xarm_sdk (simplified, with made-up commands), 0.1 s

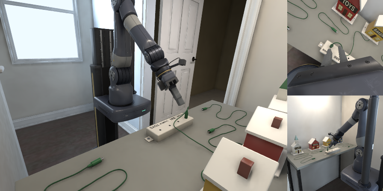R 472 30 96, 62 12 -77, 65 -62 43, 23. Base. Camera 797 -436 309, -73 61 -33, 63 77 3
arm.set_servo_cartesian([471.7, 29.9, 96.1, 151.1, -27.9, 60.8])
arm.set_gripper_position(180)
base.move(0.0, 0.0, 0.0)

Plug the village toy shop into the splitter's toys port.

arm.set_servo_cartesian([486.2, 37.4, 115.5, 140.6, -17.0, 76.9])
base.move(-0.1, 0.0, 0.0)
